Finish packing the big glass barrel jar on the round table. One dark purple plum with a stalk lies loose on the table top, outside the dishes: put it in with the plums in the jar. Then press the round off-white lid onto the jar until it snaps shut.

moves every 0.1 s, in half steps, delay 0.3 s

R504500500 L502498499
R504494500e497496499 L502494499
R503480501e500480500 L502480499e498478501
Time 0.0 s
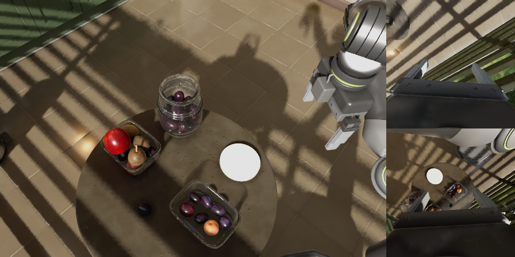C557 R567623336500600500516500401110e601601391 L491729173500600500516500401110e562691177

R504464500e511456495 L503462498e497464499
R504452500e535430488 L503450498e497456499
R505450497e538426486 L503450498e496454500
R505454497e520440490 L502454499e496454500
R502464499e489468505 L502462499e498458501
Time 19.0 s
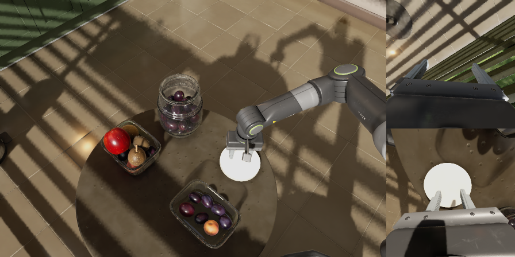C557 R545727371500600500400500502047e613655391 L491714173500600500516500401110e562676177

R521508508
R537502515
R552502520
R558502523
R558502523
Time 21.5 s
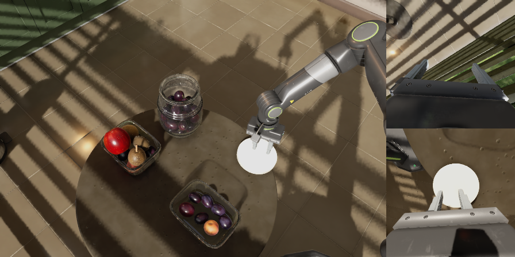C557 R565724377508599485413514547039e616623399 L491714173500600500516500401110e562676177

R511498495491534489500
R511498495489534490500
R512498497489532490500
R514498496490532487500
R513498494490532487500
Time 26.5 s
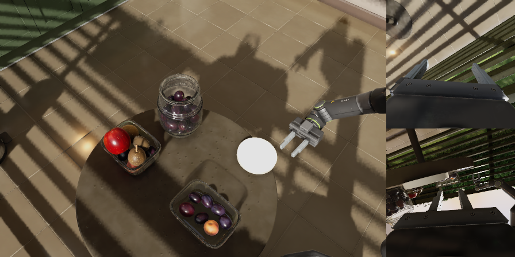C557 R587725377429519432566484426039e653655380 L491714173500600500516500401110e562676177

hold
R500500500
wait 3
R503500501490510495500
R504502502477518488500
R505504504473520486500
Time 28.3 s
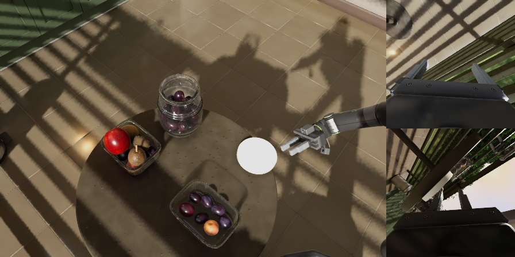C557 R588729379413509452532436430039e658662373 L491714173500600500516500401110e562676177

R499510503469516491500
R499508503469516491500
R499508503467514492500
R500508504467514492500
R500510504468514494500
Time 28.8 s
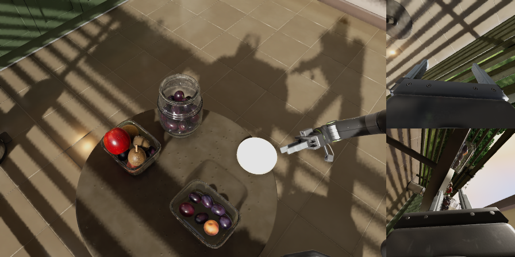C557 R587731380407505463515415449039e659666370 L491714173500600500516500401110e562676177

R499510503466514495500
R497508502466514495500
R499506503470512497500
R501506502473510498500
R501506502480508498500
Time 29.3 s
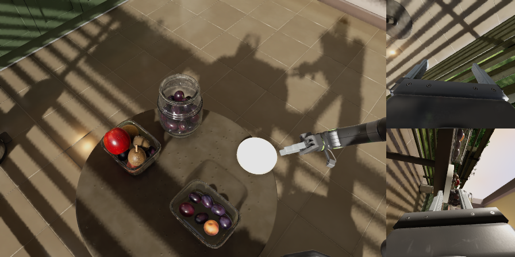C557 R587734382403502475504403477039e660669366 L491714173500600500516500401110e562676177

R500502500487506498500
R500500500
hold
R502500499500500500500
hold
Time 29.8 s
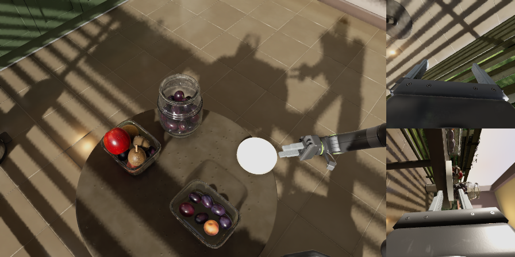C557 R586736382401500483500400498039e661672363 L491714173500600500516500401110e562676177

R501498497
R493498497
R484498496
R474498492
R471498492
R475498494
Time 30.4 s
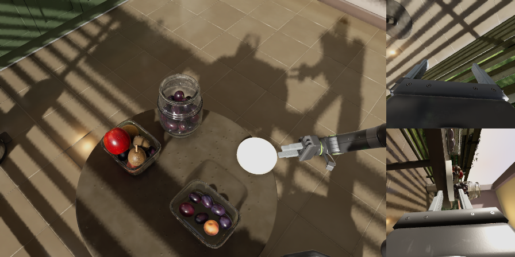C557 R585736382401500484500400500039e660672363 L491714173500600500516500401110e562676177

R484498496
R492498498
R499498498
hold
hold
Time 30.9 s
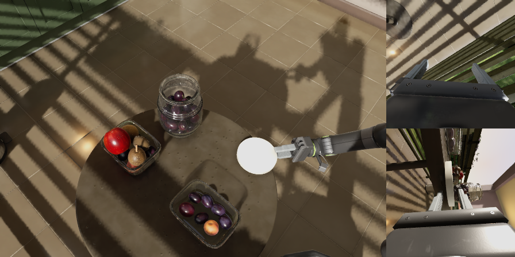C557 R578736381401500484500400500039e659673364 L491714173500600500516500401110e562676177

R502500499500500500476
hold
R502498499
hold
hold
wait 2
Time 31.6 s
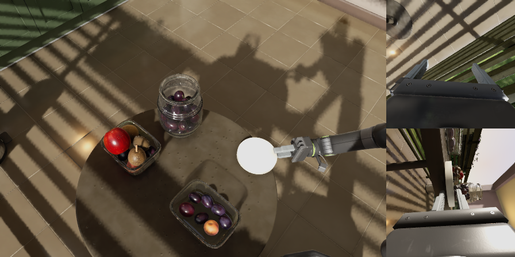C557 R578736381401500484500400500021e658673364 L491714173500600500516500401110e562676177

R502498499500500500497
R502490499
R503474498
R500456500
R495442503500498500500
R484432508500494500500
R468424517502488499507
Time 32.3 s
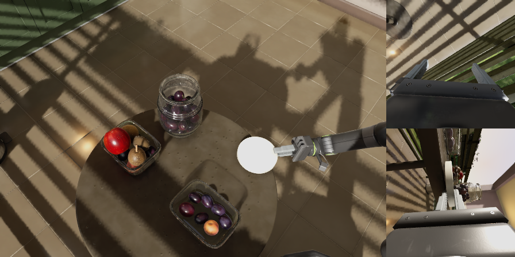C557 R578734381401501484499400500017e660671365 L491714173500600500516500401110e562676177

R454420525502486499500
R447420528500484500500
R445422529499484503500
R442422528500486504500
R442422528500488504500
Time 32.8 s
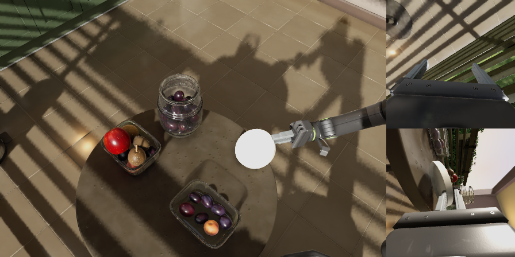C557 R573718384402502478498400499018e660653377 L491714173500600500516500401110e562676177

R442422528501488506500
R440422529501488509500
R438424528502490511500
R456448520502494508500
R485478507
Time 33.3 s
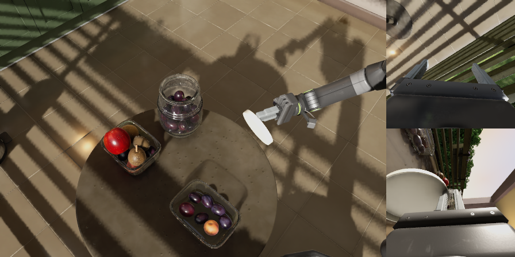C557 R557697392406500465500400499015e644636392 L491714173500600500516500401110e562676177

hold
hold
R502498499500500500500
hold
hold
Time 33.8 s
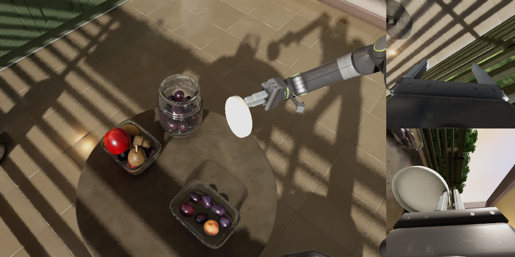C557 R546684397409496458505400498015e635629396 L491714173500600500516500401110e562676177

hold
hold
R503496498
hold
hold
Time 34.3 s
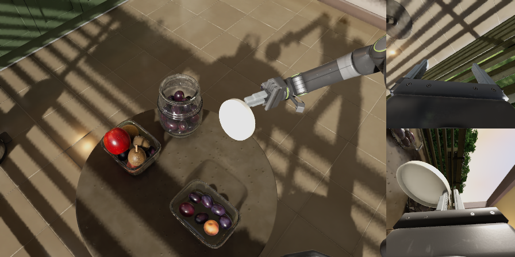C557 R545684398409496458505400498015e635629396 L491714173500600500516500401110e562676177

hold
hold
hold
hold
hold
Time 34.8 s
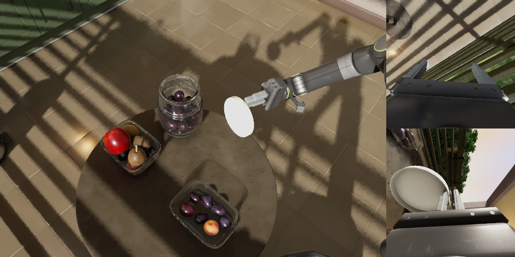C557 R545684398409496458505400498015e635629396 L491714173500600500516500401110e562676177

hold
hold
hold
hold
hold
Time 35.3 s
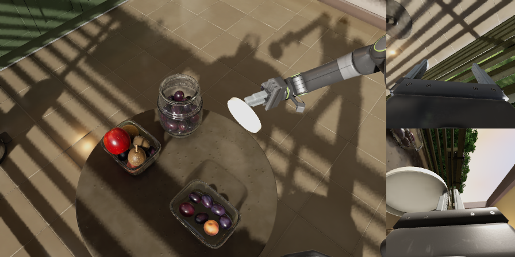C557 R545684398409496458505400498015e635629396 L491714173500600500516500401110e562676177

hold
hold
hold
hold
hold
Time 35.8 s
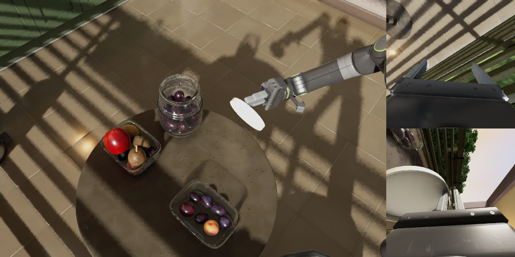C557 R545684398409496458505400498015e635629396 L491714173500600500516500401110e562676177

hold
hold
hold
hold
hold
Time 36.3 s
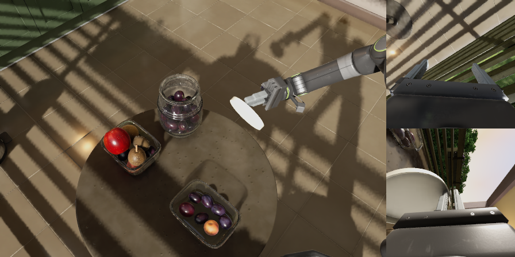C557 R545684398409496458505400498015e635629396 L491714173500600500516500401110e562676177

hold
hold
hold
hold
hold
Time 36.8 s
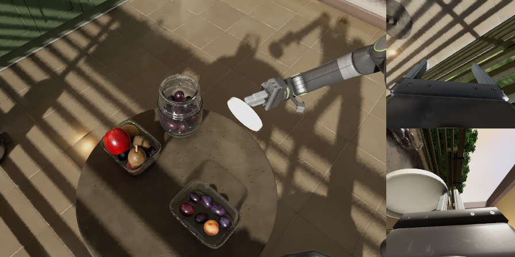C557 R545684398409496458505400498015e635629396 L491714173500600500516500401110e562676177

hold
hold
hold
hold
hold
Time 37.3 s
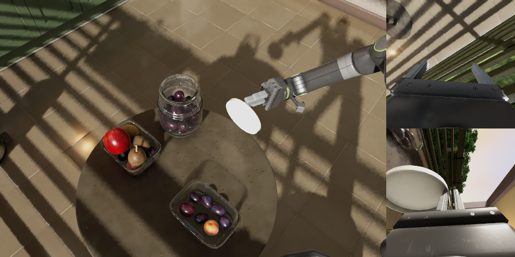C557 R545684398409496458505400498015e635629396 L491714173500600500516500401110e562676177

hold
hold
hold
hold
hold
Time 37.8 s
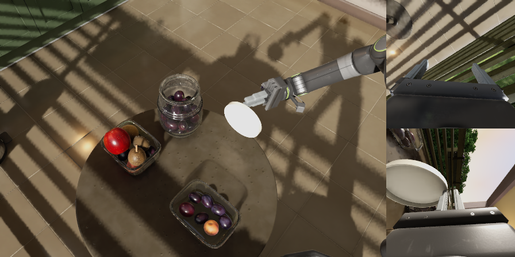C557 R545684398409496458505400498015e635629396 L491714173500600500516500401110e562676177

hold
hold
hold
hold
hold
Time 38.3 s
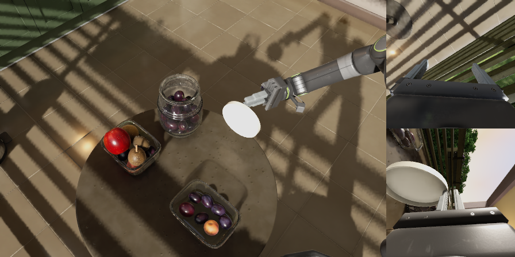C557 R545684398409496458505400498015e635629396 L491714173500600500516500401110e562676177

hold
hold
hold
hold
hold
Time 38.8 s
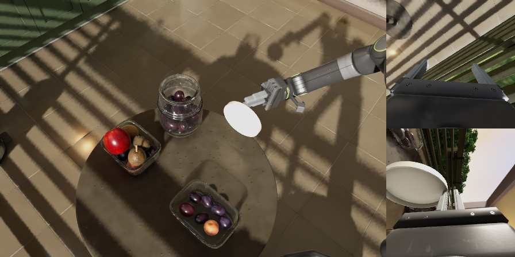C557 R545684398409496458505400498015e635629396 L491714173500600500516500401110e562676177

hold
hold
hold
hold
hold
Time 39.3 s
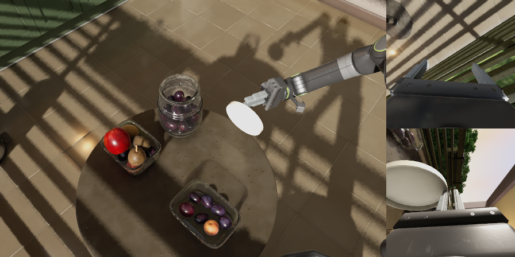C557 R545684398409496458505400498015e635629396 L491714173500600500516500401110e562676177

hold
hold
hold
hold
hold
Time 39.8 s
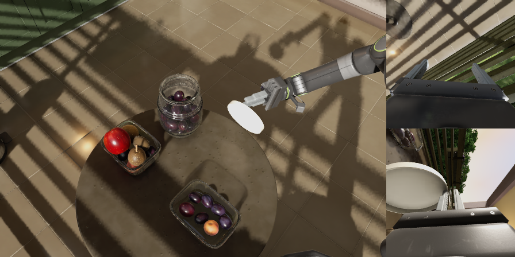C557 R545684398409496458505400498015e635629396 L491714173500600500516500401110e562676177

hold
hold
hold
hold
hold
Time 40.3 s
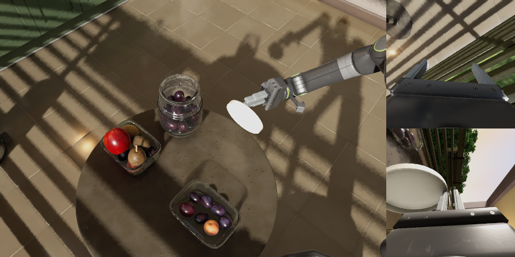C557 R545684398409496458505400498015e635629396 L491714173500600500516500401110e562676177

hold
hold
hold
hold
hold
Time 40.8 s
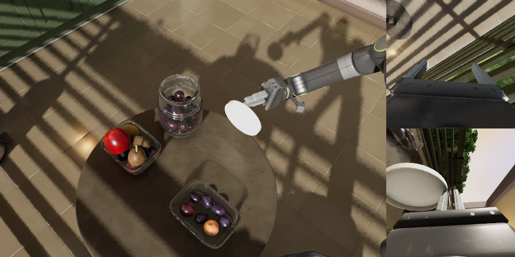C557 R545684398409496458505400498015e635629396 L491714173500600500516500401110e562676177

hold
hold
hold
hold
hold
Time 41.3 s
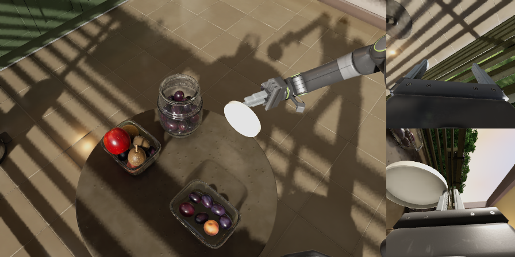C557 R545684398409496458505400498015e635629396 L491714173500600500516500401110e562676177

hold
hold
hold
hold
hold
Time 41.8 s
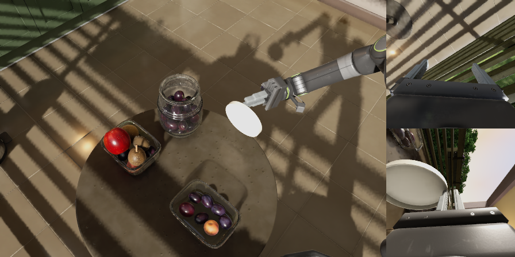C557 R545684398409496458505400498015e635629396 L491714173500600500516500401110e562676177

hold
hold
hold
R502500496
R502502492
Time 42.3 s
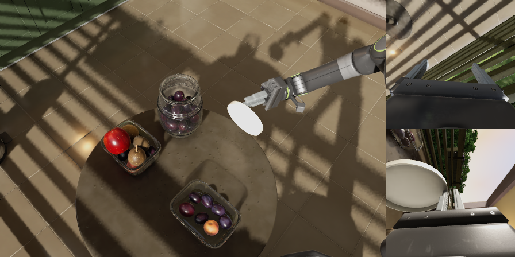C557 R545684398409496458505400498015e635629396 L491714173500600500516500401110e562676177

R500510484
R498518478
R497526469
R495532461
R494534459
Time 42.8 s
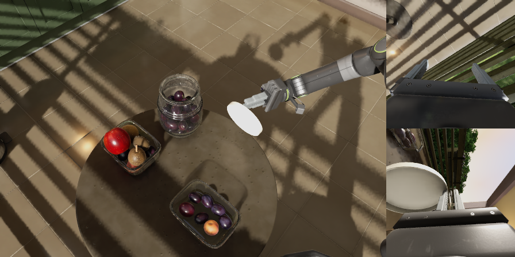C557 R545686396409496458505400498015e635631395 L491714173500600500516500401110e562676177

R495534461
R498530466
R498522473
R500512484
R501504490
